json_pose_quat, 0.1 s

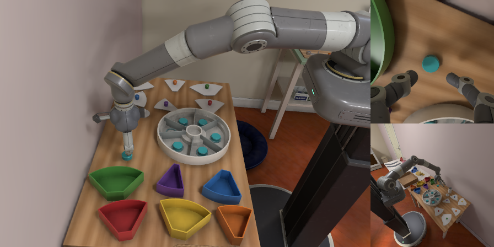R 732 119 76, 0 -5 -100, 39 -92 4, 49, tips 0 -37 176, 30 124 157, 0 35 179, -30 124 157. Camera 493 829 812, 4 -76 -65, -99 -13 9
{"arm": {"position": [0.732, 0.119, 0.076], "rotation": [0.023, 0.980, 0.200, -0.002], "gripper": 0.049, "thumb": [0.000, -0.037, 0.176], "index": [0.030, 0.124, 0.157], "middle": [0.000, 0.035, 0.179], "ring": [-0.030, 0.124, 0.157]}}

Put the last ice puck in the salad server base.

{"arm": {"position": [0.735, 0.121, 0.076], "rotation": [0.022, 0.979, 0.203, 0.004], "index": [0.030, 0.124, 0.158], "middle": [0.000, 0.035, 0.178], "ring": [-0.030, 0.124, 0.158]}}
